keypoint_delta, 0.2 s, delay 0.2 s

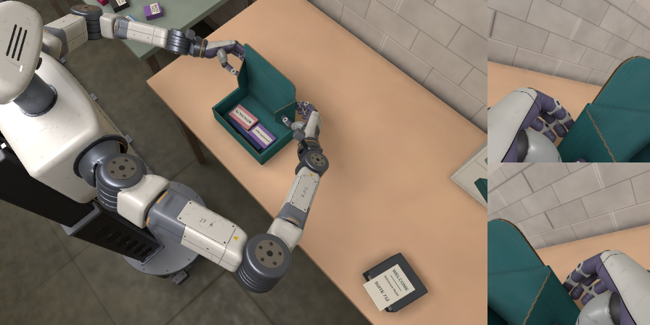R 77 959 556, -57 44 70, 75 -8 66, 38, tips 15 19 124, 21 71 125, 4 72 125, -13 71 122, -27 71 109. L -68 959 721, 62 44 -65, -75 8 -66, 34, tips 15 -22 124, 21 -71 125, 4 -72 125, -13 -72 122, -27 -73 110. Camera 1933, -7 92 38, 100 7 0

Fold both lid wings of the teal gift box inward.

R503500498495500496504499504t500498500i500503500m500503500r500504500l500506500 L498500503494501495505500504t500504500i500497500m500497500r500497500l500496500
